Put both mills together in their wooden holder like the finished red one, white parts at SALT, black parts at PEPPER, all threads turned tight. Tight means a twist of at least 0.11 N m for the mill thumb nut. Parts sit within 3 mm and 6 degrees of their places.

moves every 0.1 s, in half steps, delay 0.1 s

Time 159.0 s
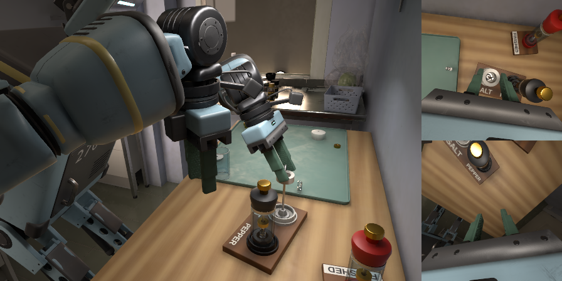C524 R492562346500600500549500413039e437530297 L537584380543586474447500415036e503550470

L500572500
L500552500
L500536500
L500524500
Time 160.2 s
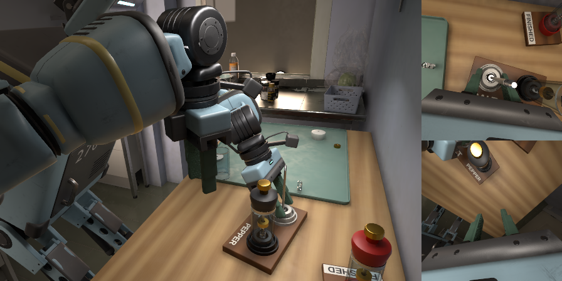C524 R492562346500600500549500413039e437530297 L537604380543586473446500416049e502561472

hold
L500496500
L496486502
L491472507
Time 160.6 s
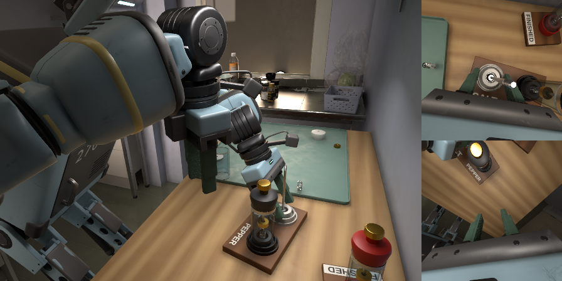C524 R492562346500600500549500413039e437530297 L537603380543586473446500416053e502561472

L472458519
L455448529e509470531
L457446527
L474450521
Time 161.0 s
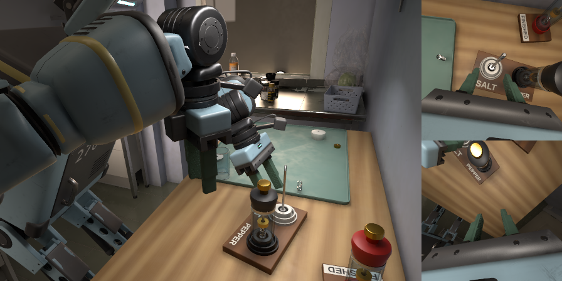C524 R492562346500600500549500413039e437530297 L530594385544586473446500416053e504557476

L500466520500512502500
L527480527500526502500
L551498545500544500500
L567512557500560500500
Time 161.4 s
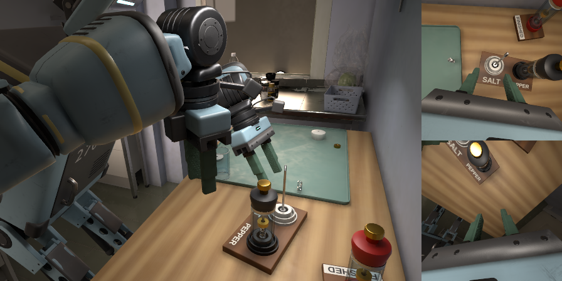C524 R492562346500600500549500413039e437530297 L531587390539586468436500423053e505553482

L571520563500564500500e500508576
L569524561500562500500e496508561
L562528556500558500500
L554532551500552500500
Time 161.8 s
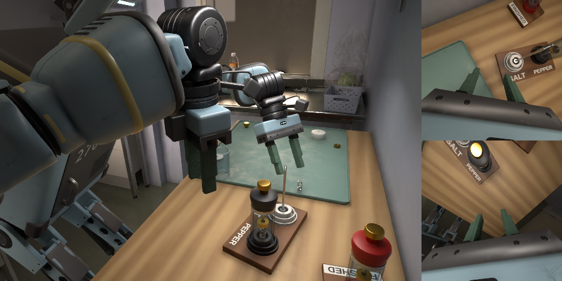C524 R492562346500600500549500413039e437530297 L546592403520587454409500459053e505555498

L542532540500540498500
L525530523500524498500
L509522509500510498500
hold
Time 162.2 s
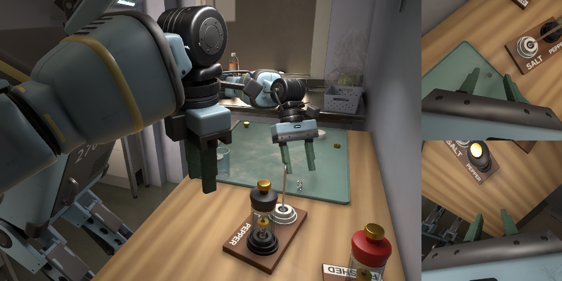C524 R493562346500600500549500413039e437530297 L554598411509586450401500483053e504559500

hold
hold
L500510500500500500479
L500520500
